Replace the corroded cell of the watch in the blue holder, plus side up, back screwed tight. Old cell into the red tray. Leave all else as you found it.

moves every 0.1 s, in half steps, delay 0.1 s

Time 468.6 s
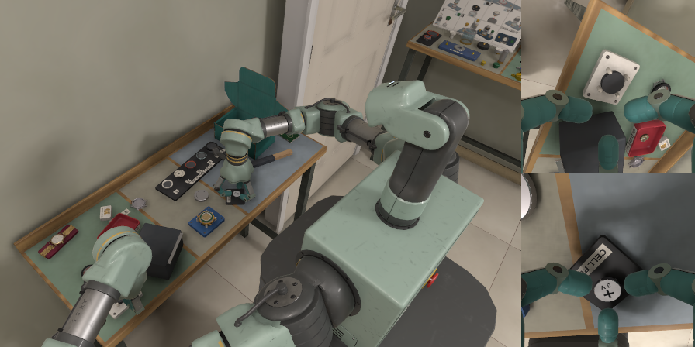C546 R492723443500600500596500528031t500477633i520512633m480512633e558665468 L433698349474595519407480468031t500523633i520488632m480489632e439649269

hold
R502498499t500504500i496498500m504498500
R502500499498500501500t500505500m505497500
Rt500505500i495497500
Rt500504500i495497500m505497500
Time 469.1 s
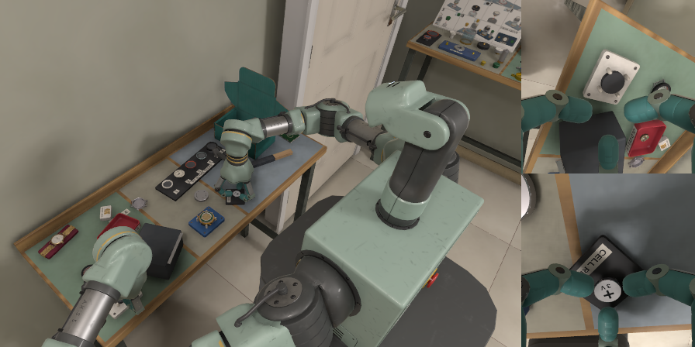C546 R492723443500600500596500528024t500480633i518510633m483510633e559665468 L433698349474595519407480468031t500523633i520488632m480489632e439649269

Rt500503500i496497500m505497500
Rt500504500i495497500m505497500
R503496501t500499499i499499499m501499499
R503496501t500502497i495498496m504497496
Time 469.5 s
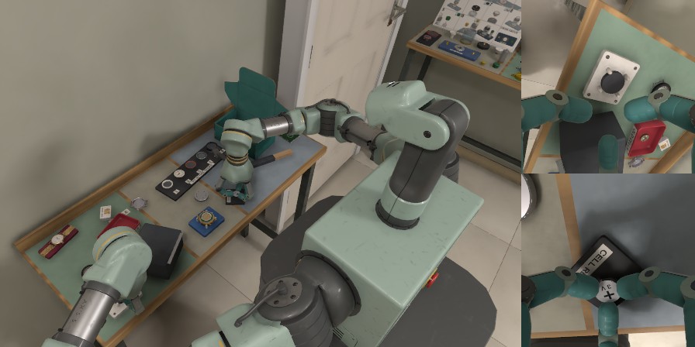C546 R492723443500600500596500528017t500483634i514508634m486508634e559665468 L433698349474595519407480468031t500523633i520488632m480489632e439649269

R503490501t500503496i494497495m505497495
R503480501t500505497i493497496m507497496
R503468501t500506498i493496496m508496496
R504460500t500506497i492496495m508496495
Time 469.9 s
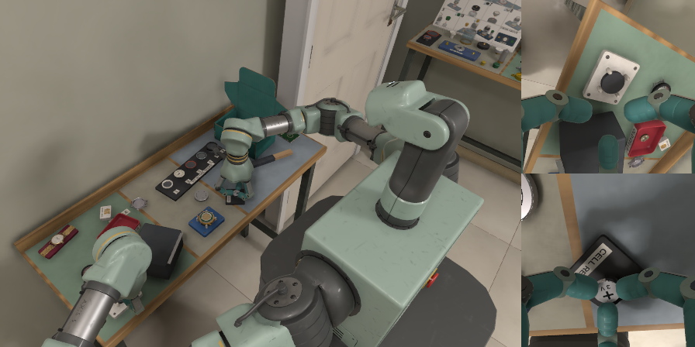C546 R492721444500600500596500528017t500482632i514508633m486508633e558664468 L433698349474595519407480468031t500523633i520488632m480489632e439649269

R502468499t500506497i491495494m509495494
R502482499t500507496i490494494m510494493
hold
Rt500508495i489493492m511493492
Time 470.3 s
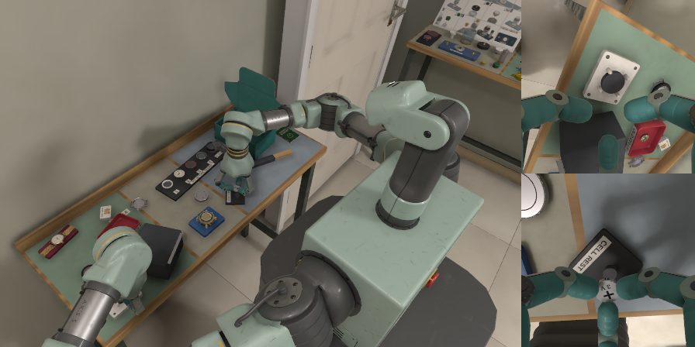C546 R492717443500600500596500528017t500483633i514508633m486508633e558661469 L433698349474595519407480468031t500523633i520488632m480489632e439649269

hold
R502494499
R498478494
R489460483
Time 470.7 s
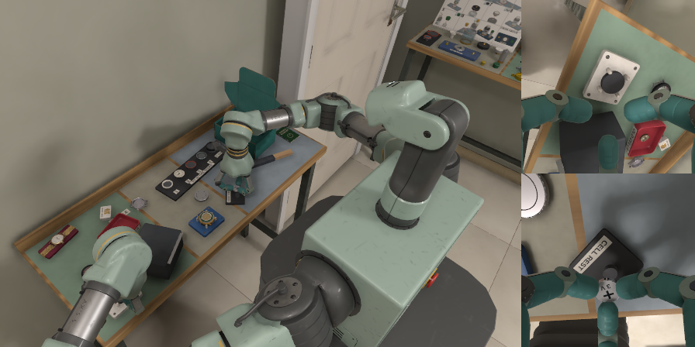C546 R492716443500600499596500528017t500483633i514508633m486508633e558660469 L433698349474595519407480468031t500523633i520488632m480489632e439649269

R470454460
R450464437
R434476419
R429486410
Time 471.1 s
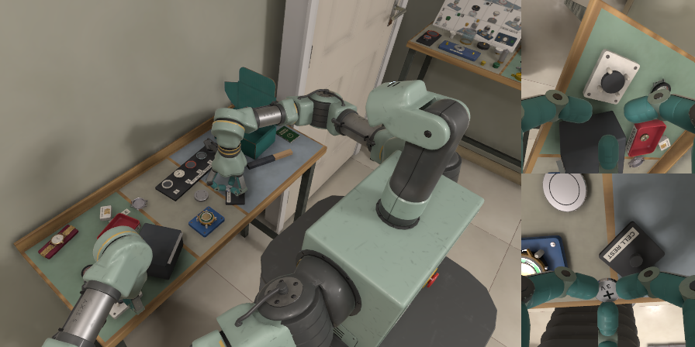C546 R484709434500600500596500528017t500483633i514508633m486508633e547656464 L433698349474595519407480468031t500523633i520488632m480489632e439649269

R431496413
R443510425501500502500
R465530451
R486544478
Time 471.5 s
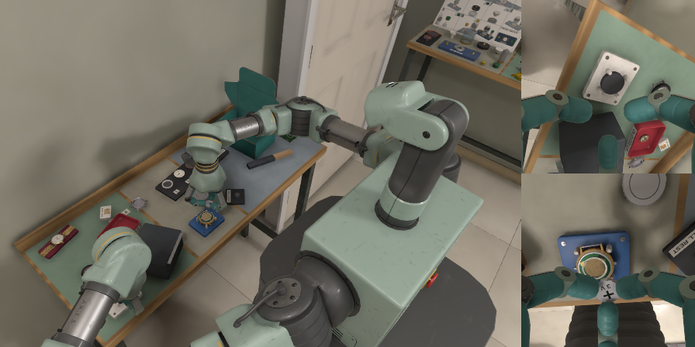C546 R472711420500600500596500528017t500483633i514508633m486508633e534657454 L433698349474595519407480468031t500523633i520488632m480489632e439649269

R500536496
hold
hold
hold
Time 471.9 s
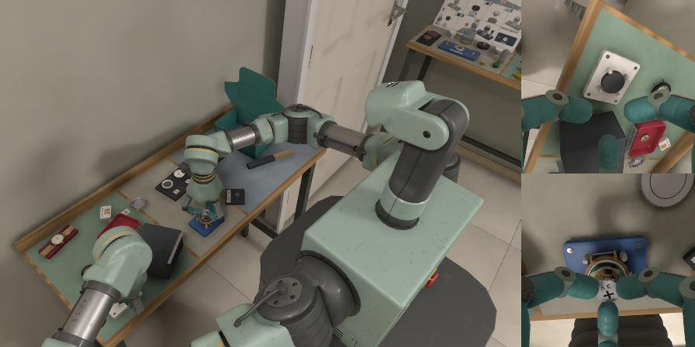C546 R472716419500600500596500527017t500483633i514508633m486508633e534660453 L433698350474595519407480468031t500523633i520488632m480489632e439649270

R502496499
hold
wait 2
R502496503
hold
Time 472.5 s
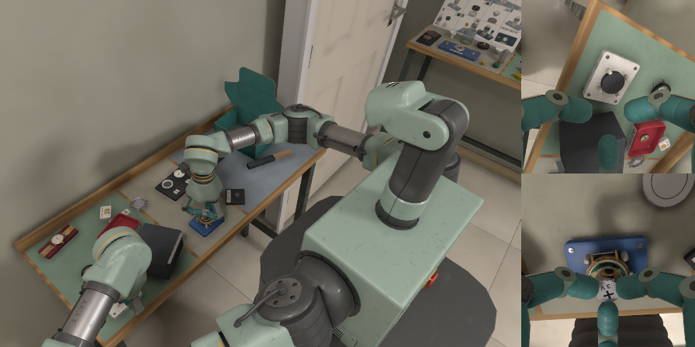C546 R472716419500600500596500528017t500483633i514508633m486508633e534660453 L433698349474595519407480468031t500523633i520488632m480489632e439649269

hold
hold
R503506498
R505516497
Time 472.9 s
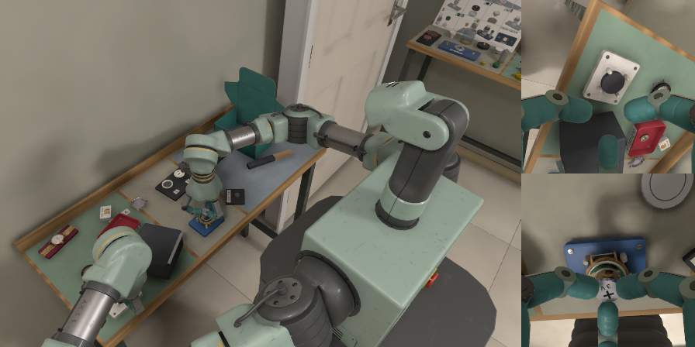C546 R472716419499600500596500528017t500483633i514508633m486508633e534660453 L433698349474595519407480468031t500523633i520488632m480489632e439649269

R505518497
R503514498
R503508498
R503506498
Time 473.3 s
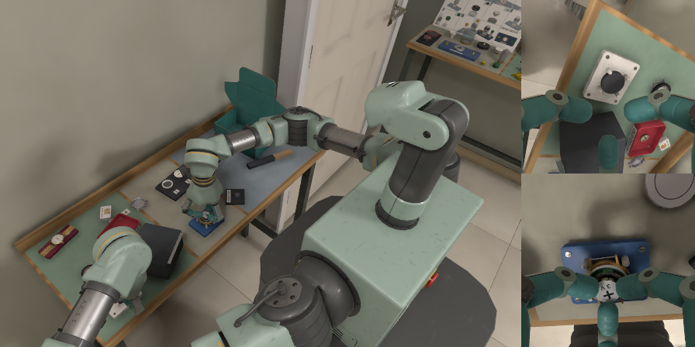C546 R472719419500600500596500528017t500483633i514508633m486508633e534662452 L433698349474595519407480468031t500523633i520488632m480489632e439649269

R503504501
R503506501
R503506501
R504508500
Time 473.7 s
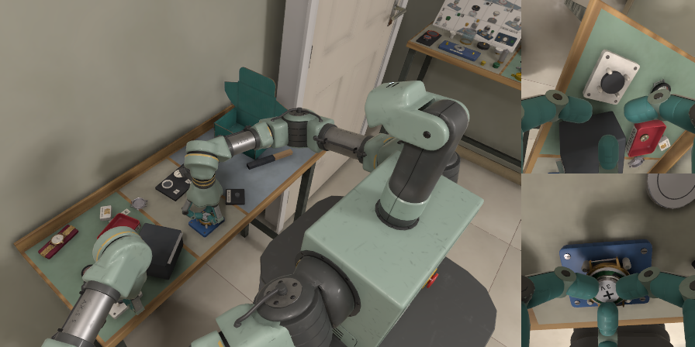C546 R472720419499600500596501528017t500483633i514508633m486508633e534663452 L433698349474595519407480468031t500523633i520488632m480489632e439649269

R504512500
R503514501
hold
hold
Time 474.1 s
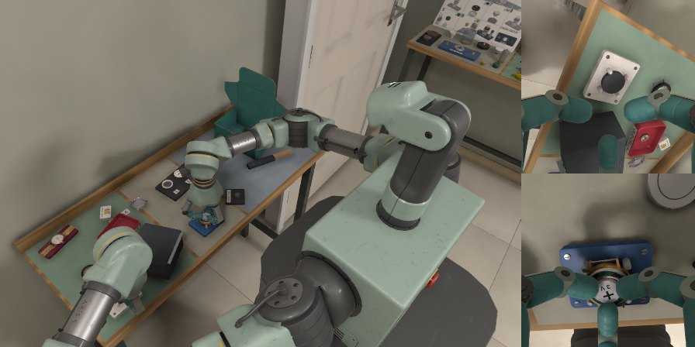C546 R472720419499600500596501528017t500482632i514508632m486508633e534663452 L433698349474595519407480468031t500523633i520488632m480489632e439649269

R504506500
R504500500
R504492500
R504486500
R504484500
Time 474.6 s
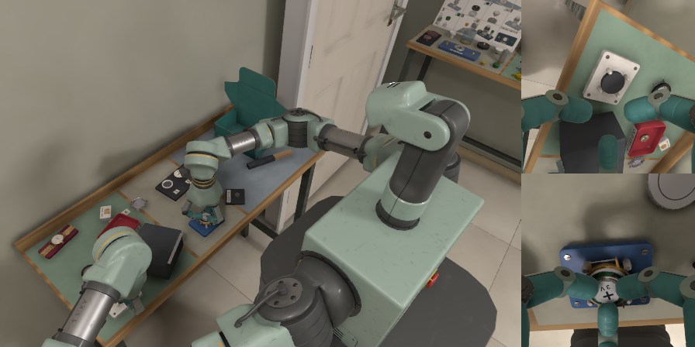C546 R472720419500600500596500528017t500482633i514508633m486508633e534662452 L433698350474595519407480468031t500523633i520488632m480489632e439649270

hold
R504494500
hold
hold
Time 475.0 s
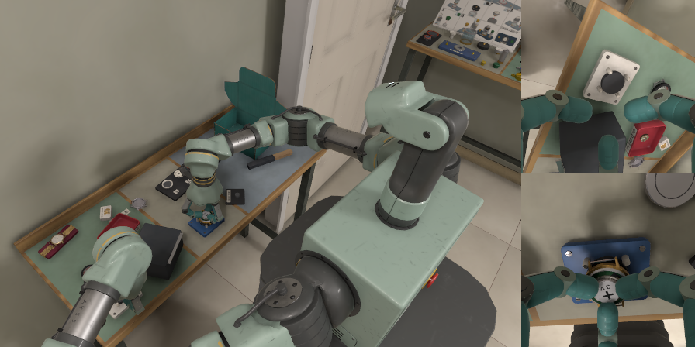C546 R472718419500600500596500528017t500482633i514508633m486508633e534661452 L433698349474595519407480468031t500523633i520488632m480489632e439649269

hold
R503502501
R503506501
R504506500
R503504498
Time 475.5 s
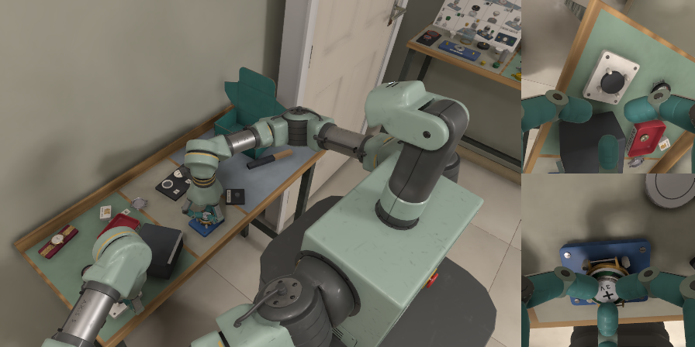C546 R472720419500600500596500528017t500482633i514508633m486508633e534662452 L433698349474595519407480468031t500523633i520488632m480489632e439649269

R502500499500500500500
hold
R503498501
hold
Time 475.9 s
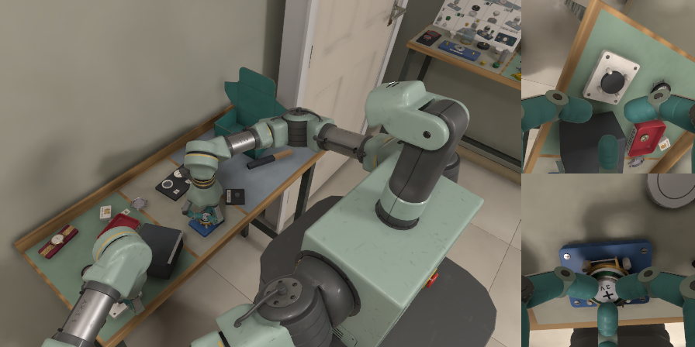C546 R472720419500600500596500528017t500482633i514508633m486508633e534662452 L433698349474595519407480468031t500523633i520488632m480489632e439649269

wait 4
R504500500
hold
hold
Rt500504498i494497497m506496497
Rt500501500i499500500m501500500
Rt500498500i501501500m499501500
Rt500497500i503502500m497502500
Rt500495500i504502500m496502500
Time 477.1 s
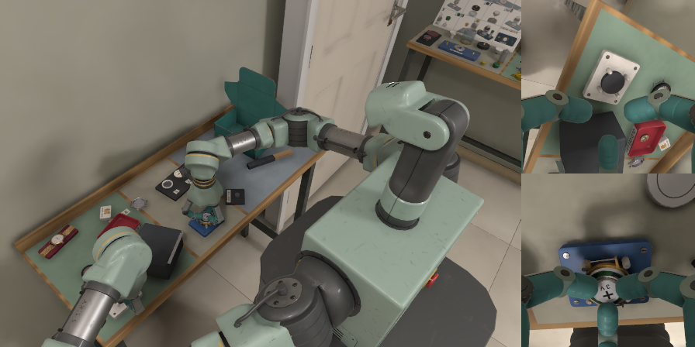C546 R472720419500600500596500528018t500482633i514508633m486508633e534662452 L433698349474595519407480468031t500523633i520488632m480489632e439649269

Rt500492500i508505500m492504500
Rt500485501i512507500m485508500
Rt500489500m489507500
Rt500494500
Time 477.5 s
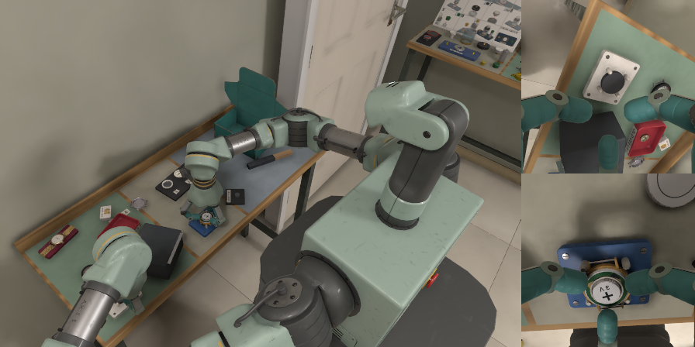C546 R472720419500600500596500528045t500468633i525514633m474515633e534663452 L433698349474595519407480468031t500523633i520488632m480489632e439649269

hold
R503492501t500501500
R503484501
R503468501500498500500
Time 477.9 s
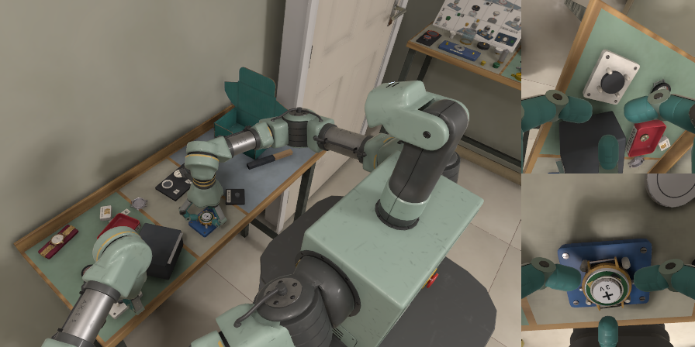C546 R472719419500600500596500528049t500467633i528516633m471517633e534662452 L433698349474595519407480468031t500523633i520488632m480489632e439649269

R501454502500492500500m501500500
R501450509500476500500
R497458518500454500500
R497472525500436500500
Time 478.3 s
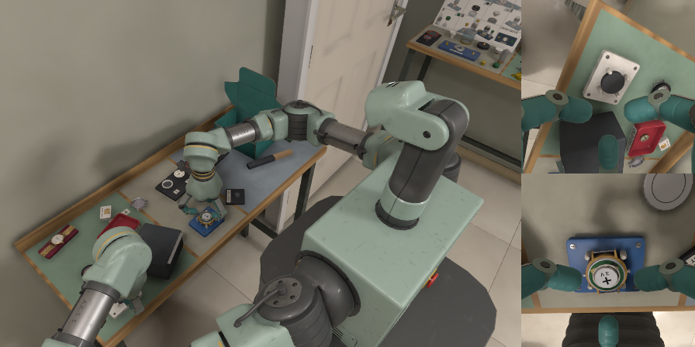C546 R472712420500600500592500540048t500468633i528516633m472517633e534655454 L433698349474595519407480468031t500523633i520488632m480489632e439649269

R495480529500426500500
R495488529500424500500
R495490529500424500500
R495494529500424500500
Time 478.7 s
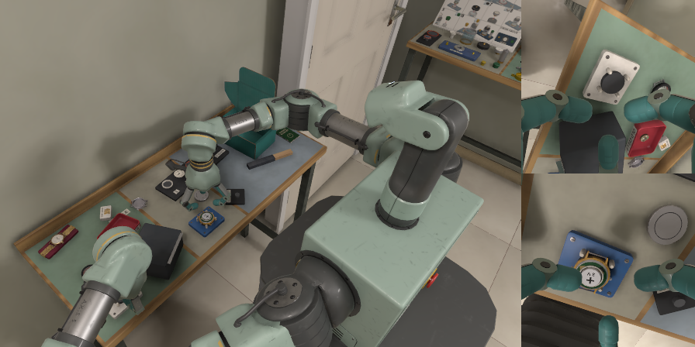C546 R470710425500600500568500573048t500468633i528516633m472517633e534650455 L433698349474595519407480468031t500523633i520488632m480489632e439649269

R495494529500424500500e502484503
R495496529500424500500
R495498529500424500500
R495498529500424500500
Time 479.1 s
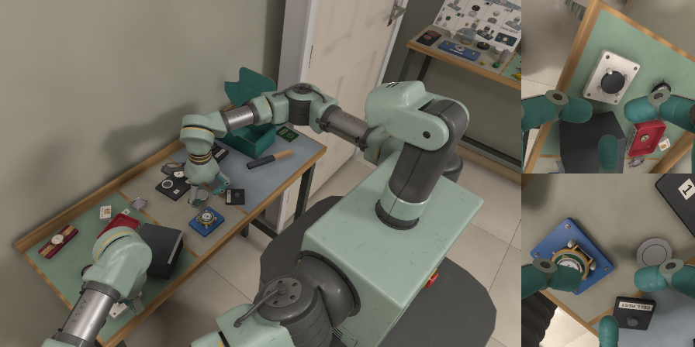C546 R469709431500600500521500598048t500468633i528516633m472517633e534645457 L433698349474595519407480468031t500523633i520488632m480489632e439649269

R497500528500424500500
R495500529500424500500
R495500529500424500500
R494502528498424501500
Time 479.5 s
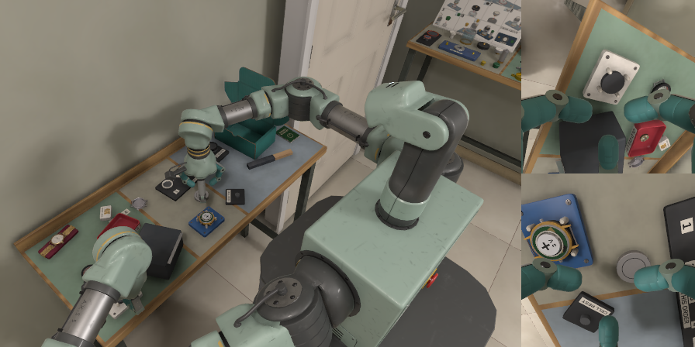C546 R467710436500600500473500596048t500468633i528516633m472517633e534642457 L433698349474595519407480468031t500523633i520488632m480489632e439649269

R495504527498424501500
R495510529500424500500
R495520529500424500500e496510493
R496532524500438500500
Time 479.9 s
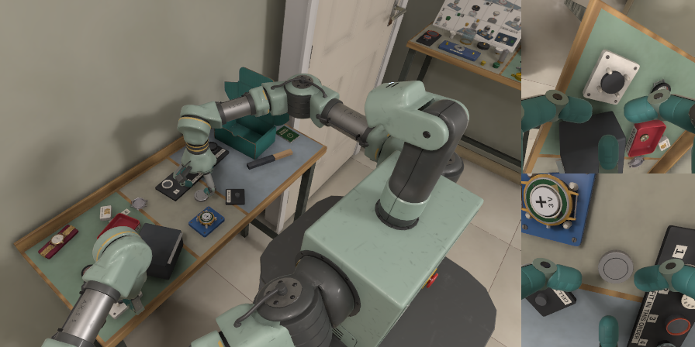C546 R466712442500600500432500573048t500468633i528516633m472517633e534640456 L433698349474595519407480468031t500523633i520488632m480489632e439649269

R501546513500462500500
R503544505
hold
hold
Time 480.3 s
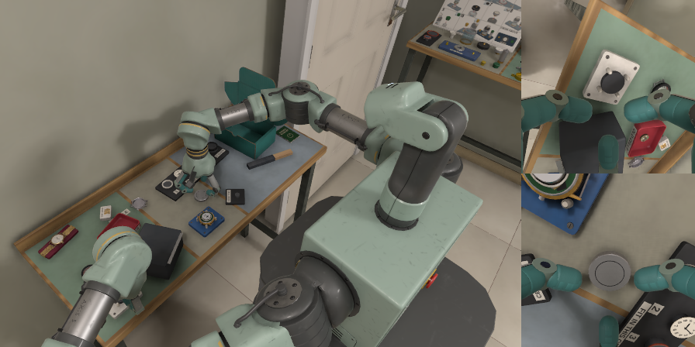C546 R465720443501600500421501561048t500468633i528516633m472517633e533645456 L433698349474595519407480468031t500523633i520488632m480489632e439649269

hold
hold
hold
R502516499499500503500
R500532500
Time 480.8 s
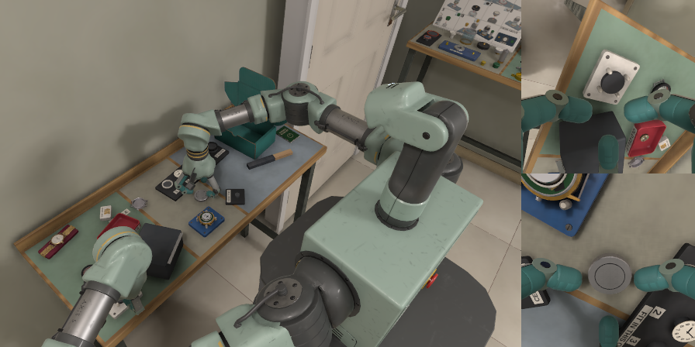C546 R465720443500600500421500561048t500468633i528516633m472517633e533646456 L433698349474595519407480468031t500523633i520488632m480489632e439649269

R500538500
R500528500
R502514499
hold
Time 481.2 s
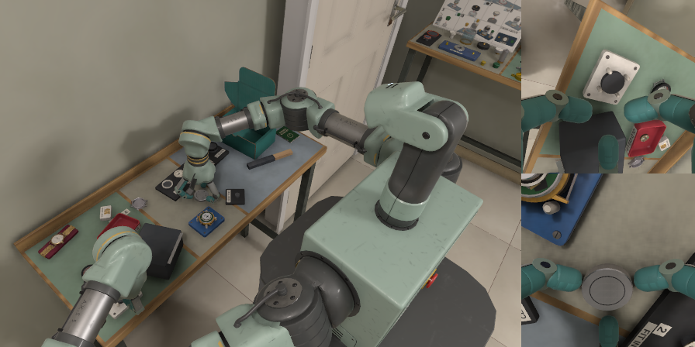C546 R465726443500600500421500561048t500468633i528516633m472517633e533650455 L433698349474595519407480468031t500523633i520488632m480489632e439649269

hold
R504498500
hold
Rt500504500i496498500m503497500
R504498500m504497500
R504500500i495498500
